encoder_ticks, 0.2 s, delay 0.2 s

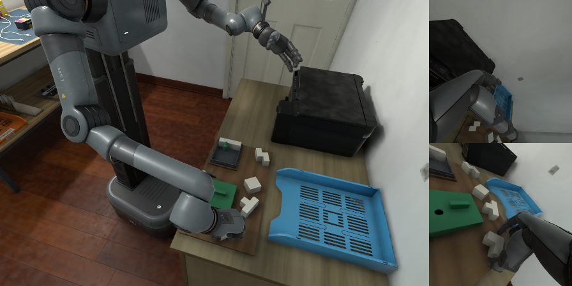R joints 21 27 -8 69 58 -61 -51, 611 -299 35, 1 2 -100, 69 72 2, 36, tips 17 10 124, 27 82 125, 6 44 75, -13 41 66. L joints -12 56 -11 133 31 -27 127, 544 199 355, 45 -89 -10, -80 -45 41, 96, tips 17 13 122, 29 -106 123, 6 -107 125, -18 -107 121. Torso joints 734. Base. Camera 711 -608 718, -32 63 -71, 87 48 4
2288,2352,1958,2830,2706,1348,1467,36,17,10,124,27,82,125,6,44,75,-13,41,66,1912,2681,1926,3562,2397,1738,3489,96,17,13,122,29,-106,123,6,-107,125,-18,-107,121,734,0,0,2048

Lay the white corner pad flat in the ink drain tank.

2288,2352,1958,2831,2705,1348,1468,25,18,17,124,26,73,125,6,44,75,-13,41,66,1912,2681,1926,3562,2397,1738,3489,96,17,13,122,29,-106,124,6,-107,125,-18,-107,121,734,0,0,2048
